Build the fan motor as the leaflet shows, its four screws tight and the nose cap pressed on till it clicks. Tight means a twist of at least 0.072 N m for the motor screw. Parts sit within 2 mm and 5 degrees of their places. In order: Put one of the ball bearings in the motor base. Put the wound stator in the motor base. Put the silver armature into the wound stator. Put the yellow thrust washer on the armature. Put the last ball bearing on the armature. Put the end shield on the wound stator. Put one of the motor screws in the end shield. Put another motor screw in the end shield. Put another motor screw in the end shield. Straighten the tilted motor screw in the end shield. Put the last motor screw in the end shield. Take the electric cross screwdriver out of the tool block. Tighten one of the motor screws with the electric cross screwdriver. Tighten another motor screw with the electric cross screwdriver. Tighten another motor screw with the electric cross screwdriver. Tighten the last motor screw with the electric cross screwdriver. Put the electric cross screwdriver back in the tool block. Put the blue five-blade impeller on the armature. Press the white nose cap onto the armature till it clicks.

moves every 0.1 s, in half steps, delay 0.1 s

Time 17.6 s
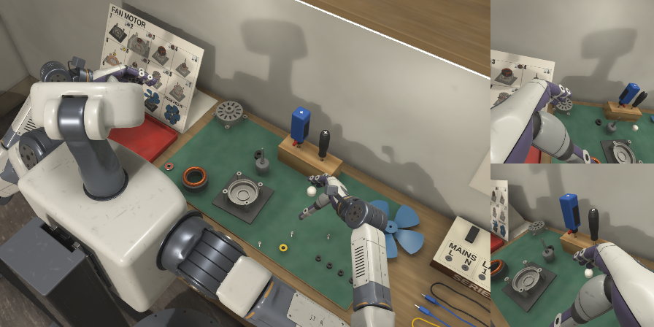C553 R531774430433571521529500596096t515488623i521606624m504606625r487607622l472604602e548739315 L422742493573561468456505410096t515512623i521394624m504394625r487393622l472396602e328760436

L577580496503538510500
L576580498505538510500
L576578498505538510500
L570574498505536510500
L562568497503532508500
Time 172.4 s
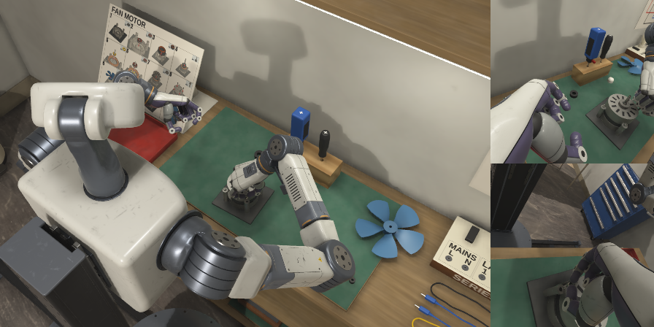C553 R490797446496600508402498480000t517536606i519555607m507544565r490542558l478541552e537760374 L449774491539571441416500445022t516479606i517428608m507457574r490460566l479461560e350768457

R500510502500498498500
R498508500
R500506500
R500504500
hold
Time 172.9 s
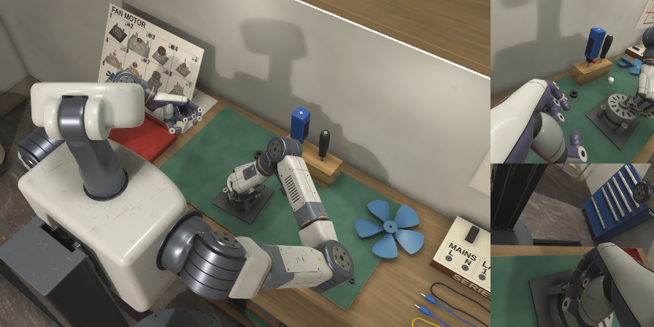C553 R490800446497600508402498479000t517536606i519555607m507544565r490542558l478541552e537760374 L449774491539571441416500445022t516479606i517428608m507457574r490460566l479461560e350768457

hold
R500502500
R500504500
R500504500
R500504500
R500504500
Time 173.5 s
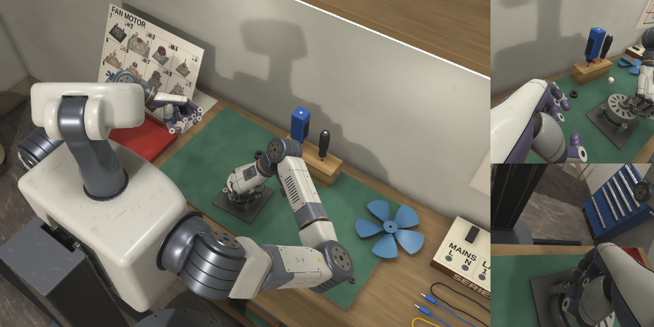C553 R490800446497600508402498479000t517536606i519555607m507544565r490542558l478541552e536760374 L449774491539571441416500445022t516479606i517428608m507457574r490460566l479461560e350768457

R500504500
R500504500
hold
hold
hold
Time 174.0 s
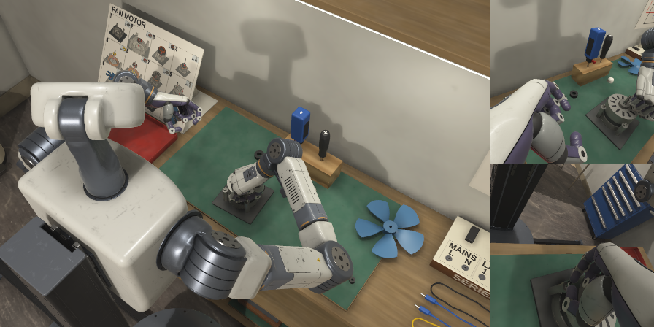C553 R490801446497600508402498479000t517536606i519555607m507544565r490542558l478541552e536761374 L449774491539571441416500445022t516479606i517428608m507457574r490460566l479461560e350768457

Lt500500501i500499502m499500501
Lt501504509i500492511m499499512r500501505l500500501
Lt503516516i501480517m498489532r499498527l501502514
Lt500527516i502475514m498460547r496472551l499490538
Lt499526508i504480506m498441537r497441549l494458546
Li504490500m500449517r499442527l491438528
Lt498508498i503494498m500476501r500460504l494449506
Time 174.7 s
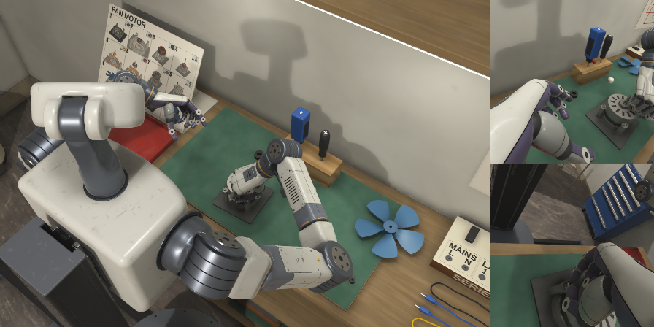C553 R490801446497600508402498479000t517536606i519555607m507544565r490542558l478541552e536761374 L449774491539571441416500445079t517504625i518400626m504422623r487435617l478451599e350768457

Lm500491499r501482498l499474494
Lr500492499l501492496
Ll500495497
hold
hold
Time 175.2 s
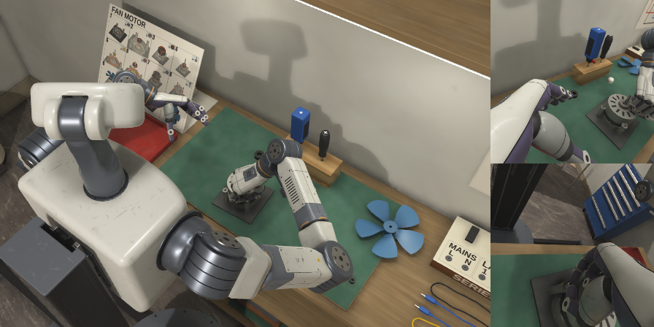C553 R490801446497600508402498479000t517536606i519555607m507544565r490542558l478541552e536761374 L449774491539571441416500445096t515512623i521399626m504394625r488393622l473401605e350768457

hold
hold
hold
hold
hold
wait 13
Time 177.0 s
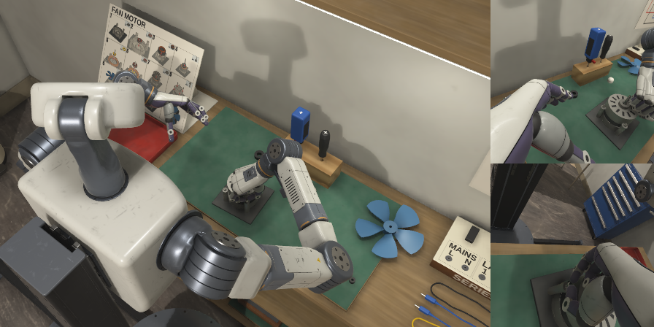C553 R490801446497600508402498479000t517536606i519555607m507544565r490542558l478541552e536761374 L449774491539571441416500445096t515512623i521399626m504394625r488393622l472398603e350768457

Rt501503499 L520498502497498494500t500490501i500502500m500507500r500506500l500506503
Rt500501500i500499500 L542496505493494489500t500484501i500509500m500513500r500512500l500511505
Rt500499500i500501500 L569494510487490483500t500485501m500513500r500511500l500511505
R500496500t500496501i500503500 L585492513486488479500t500489500i500506498m500512500r500511500l500505502
R500478500t500496500i500504500 L599492512484488475500i500506499m500505500r500504500l500502500
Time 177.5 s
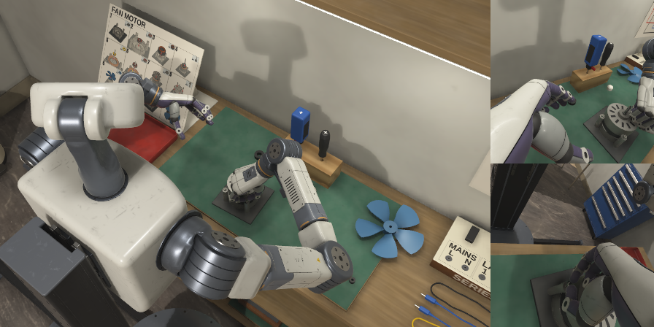C553 R490801446497600508402498479000t518536606i519555608m507544565r490542558l478541552e536761374 L456773492545566439418503442077t515498624i521407626m504406625r488404622l473409609e355771457

R502460500500502502500t500498500i499505500m500499504r500500502l500499502 L607490511482486474500t500497500i500504500m500505500r500504500
R506454499496512506500m500500506 L611490511480484472500t500497500i500501500m500501500r500504500
R508462499491524509500m499500506r500499506l501498504 L613490511480484472500t500493500i500502500m500502500
R514472497489532513500m499500505 L611492513482484472500t500501500r500503500l499498499
R518476496487536515500r500499505l501499503 L613492513482484472500t500502500
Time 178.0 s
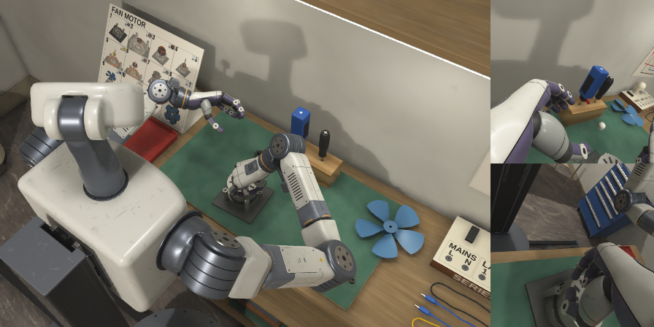C553 R490793446494600506401495486004t517533606i518561607m507544570r490541561l478540555e538759373 L482770495564544437427510433063t515490624i521412625m504412625r488412622l473415610e376778455

R525478492487536515500m500500502r500500502l501499502 L611494511480484472500e592508481
R525478492487536515500m500500502r500500502l500500502 L612496509480484472500l500498499e574496498
R527480490487538515500 L605496511482486474500e557488515
R527482490485538515500l500500501 L595500512484486479500e548484522
R529484490485538515500l500500501 L575502510487488483500e545486514
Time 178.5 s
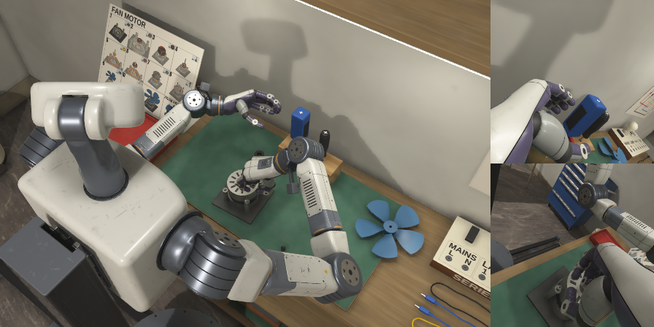C553 R496788444482598498403483518004t517533606i518561608m506543574r490540566l479539558e540759365 L510768497578518440438514423064t515492624i521414625m504413625r488413622l474417611e397779454

R531484493487536515500 L556502507491490487500e540492501
R529484490487536515500 L530502504495494492500e524496498
R529484488487538515500 Le508498503
R529484488485538515500 L502502502
R529486488485538515500
